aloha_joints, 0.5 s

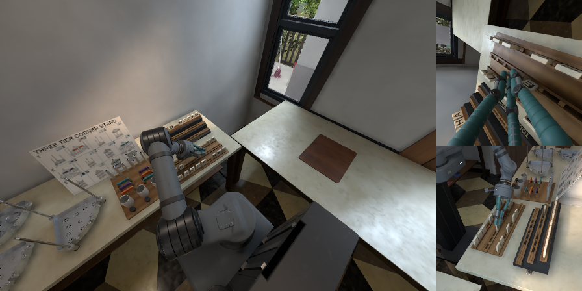R joints -65 83 67 83 -91 53 -26, 521 -199 58, -3 -72 -69, -86 37 -36, 11. Torso joints 773. Base. Camera -1 118 823, 49 -42 -76, -65 -76 0
[-1.142, 1.448, 1.175, 1.457, -1.580, 0.931, -0.446, 0.08, 0.773, 0.000, 0.000, 0.000]

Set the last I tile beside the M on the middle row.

[-1.055, 1.324, 1.064, 1.450, -1.449, 0.962, -0.592, 0.06, 0.773, 0.000, 0.000, 0.000]
